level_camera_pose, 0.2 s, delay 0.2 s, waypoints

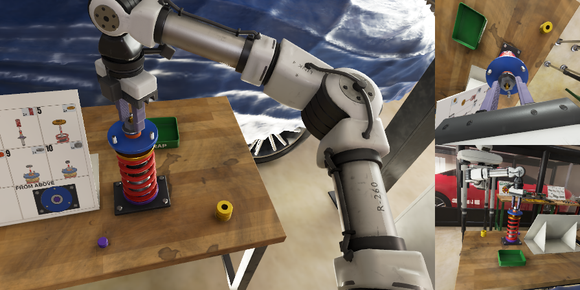R -131 432 460, -1 100 0, 79 0 -62, 34. Camera 1446, 7 73 68, 99 -10 0
R467608365499600500579500438034

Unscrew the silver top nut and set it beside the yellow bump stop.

R467608365499600500492500400034
